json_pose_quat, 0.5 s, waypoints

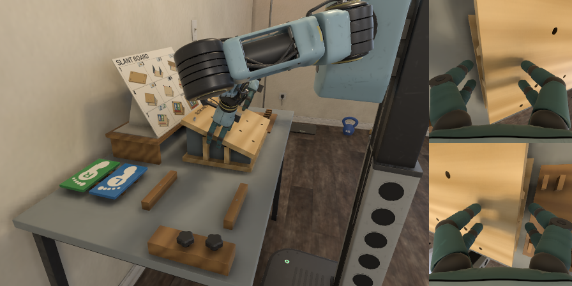R 439 -284 128, 27 42 -87, 21 -90 -37, 72, tips 19 -38 131, 19 51 131, -19 51 131, -19 -39 131. L 411 25 126, 34 -36 -87, -5 -93 37, 73, tips 19 39 131, 19 -50 131, -19 -51 131, -19 40 131. Base. Camera 71 847 499, 36 -83 -42, -92 -40 0
{"right": {"position": [0.439, -0.284, 0.128], "rotation": [0.205, -0.963, -0.075, -0.156], "gripper": 0.072, "thumb": [0.019, -0.038, 0.131], "index": [0.019, 0.051, 0.131], "middle": [-0.019, 0.051, 0.131], "ring": [-0.019, -0.039, 0.131]}, "left": {"position": [0.411, 0.025, 0.126], "rotation": [0.190, 0.966, 0.011, 0.175], "gripper": 0.073, "thumb": [0.019, 0.039, 0.131], "index": [0.019, -0.050, 0.131], "middle": [-0.019, -0.051, 0.131], "ring": [-0.019, 0.040, 0.131]}, "base": [0.000, 0.000, 0.000]}

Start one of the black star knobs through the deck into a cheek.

{"right": {"position": [0.442, -0.225, 0.230], "rotation": [0.155, -0.982, 0.031, -0.101], "gripper": 0.049, "thumb": [0.019, -0.030, 0.131], "index": [0.019, 0.033, 0.131], "middle": [-0.019, 0.033, 0.131], "ring": [-0.019, -0.030, 0.131]}, "left": {"position": [0.376, 0.100, 0.173], "rotation": [0.186, 0.941, 0.260, 0.115], "gripper": 0.049, "thumb": [0.019, 0.030, 0.131], "index": [0.019, -0.032, 0.131], "middle": [-0.019, -0.034, 0.131], "ring": [-0.019, 0.030, 0.131]}}
